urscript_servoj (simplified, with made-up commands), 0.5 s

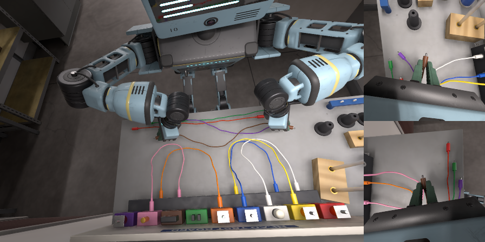R joints 154 33 -108 121 -80 105 -20, 442 -214 85, 11 -48 -87, -98 -21 0, 12. L joints 153 41 -106 123 -86 108 -34, 452 255 97, 16 49 -86, 94 -35 -2, 12. Torso joints 275. Base. Camera 676 -50 734, -41 -10 -91, 5 99 -14
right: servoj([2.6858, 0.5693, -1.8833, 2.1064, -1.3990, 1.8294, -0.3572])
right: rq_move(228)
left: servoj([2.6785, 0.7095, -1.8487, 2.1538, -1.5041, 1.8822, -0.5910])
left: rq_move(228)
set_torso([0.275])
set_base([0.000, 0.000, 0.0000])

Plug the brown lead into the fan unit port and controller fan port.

right: servoj([2.7596, 0.5696, -1.7977, 2.0972, -1.4508, 1.8207, -0.7260])
right: rq_move(254)
left: servoj([2.6866, 0.5309, -1.7373, 2.0406, -1.5165, 1.8465, -0.8433])
left: rq_move(255)
